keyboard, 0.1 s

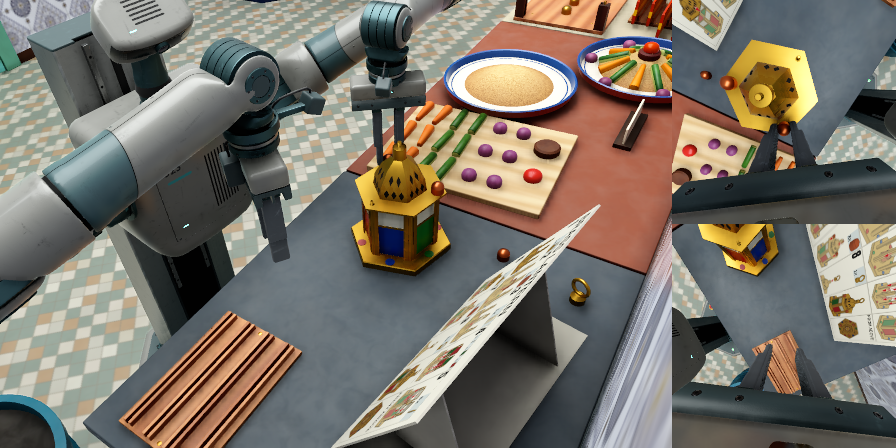R -132 554 584, 0 100 0, 35 0 -94, 42. L 50 642 893, 0 100 0, -100 0 -2, 23. Base. Camera 794, -5 67 74, 100 8 0

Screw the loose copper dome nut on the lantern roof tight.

L> e8 x7
